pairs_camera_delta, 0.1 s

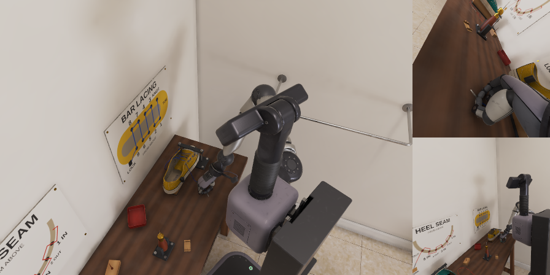R -2 243 1284, 0 68 73, -88 34 -32, 0, tips 15 32 90, 16 43 91, 5 37 61, -8 34 54. Base. Camera 1098, 0 -69 -73

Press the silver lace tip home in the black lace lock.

position x=+0 y=+0 z=+1 rotation rx=+0.0 ry=+0.0 rz=-0.1 grip=+1 thumb thumb_x=+2 thumb_y=+13 thumb_z=-8 index index_x=+3 index_y=-12 index_z=-9 middle middle_x=+0 middle_y=+0 middle_z=-3 ring ring_x=+0 ring_y=+0 ring_z=-1 | base forward=+0 left=+0 turn_left=+0.0
